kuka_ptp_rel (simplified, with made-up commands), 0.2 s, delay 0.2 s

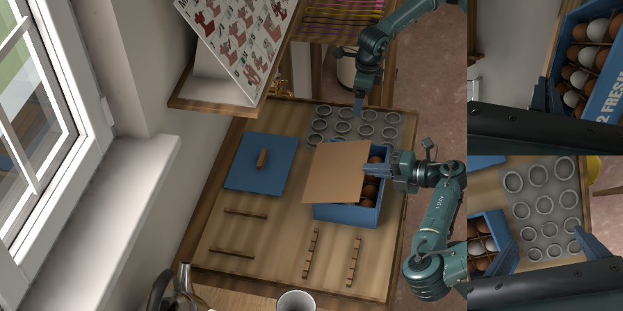R joints 114 64 -114 112 -88 80 -123, 446 -309 143, 14 -3 -99, -19 -98 1, 92. L joints 69 18 -101 126 -13 -90 4, 432 -48 145, 92 -33 -24, -24 3 -97, 3. Torso joints 397. Base. Camera 513 1111 1428, 15 -68 -72, -99 -10 -11

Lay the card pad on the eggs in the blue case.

R: PTP_REL {A1 -0.09, A2 0.04, A3 -0.05, A4 0.04, A5 -0.10, A6 -0.12, A7 0.02}
L: PTP_REL {A1 -0.55, A2 -1.19, A3 -0.37, A4 0.07, A5 -0.53, A6 -1.12, A7 -0.18}
L: GRIP(0.4)
SET_torso({t1 0.9})
